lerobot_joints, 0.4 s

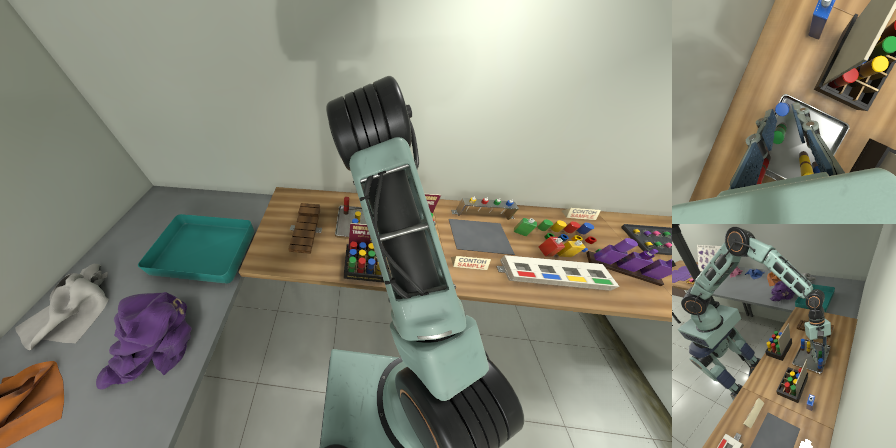R joints -31 48 -29 85 7 42 58, 642 55 94, 21 -24 -95, -76 -65 0, 31. Torso joints 397. Base. Camera -3 144 680, 65 7 -76, 11 -99 0
{"j1.pos": -31.2, "j2.pos": 47.6, "j3.pos": -28.5, "j4.pos": 85.3, "j5.pos": 6.5, "j6.pos": 41.9, "j7.pos": 57.6, "grip.pos": 22, "t1.pos": 396.6, "forward.pos": 0.0, "left.pos": 0.0, "turn_left.pos": 0.0}

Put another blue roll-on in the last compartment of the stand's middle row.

{"j1.pos": -31.0, "j2.pos": 48.0, "j3.pos": -28.4, "j4.pos": 85.1, "j5.pos": 6.6, "j6.pos": 41.7, "j7.pos": 57.7, "grip.pos": 11, "t1.pos": 396.6, "forward.pos": 0.0, "left.pos": 0.0, "turn_left.pos": 0.0}
